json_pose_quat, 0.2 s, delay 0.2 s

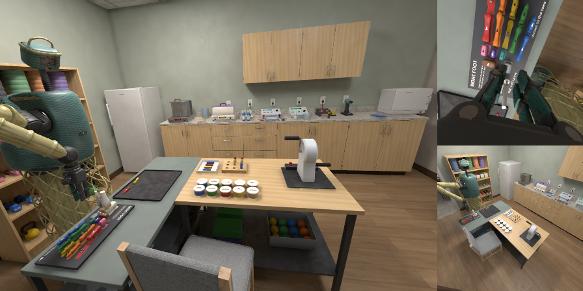R 442 -350 184, 1 -1 -100, -100 2 -1, 24. Base. Camera 1312 -1060 712, -16 93 -33, 99 15 -6
{"arm": {"position": [0.442, -0.350, 0.184], "rotation": [0.001, -0.699, 0.715, -0.007], "gripper": 0.024}, "base": [0.000, 0.000, 0.000]}

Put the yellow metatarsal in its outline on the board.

{"arm": {"position": [0.438, -0.249, 0.196], "rotation": [0.002, -0.716, 0.698, -0.005]}}
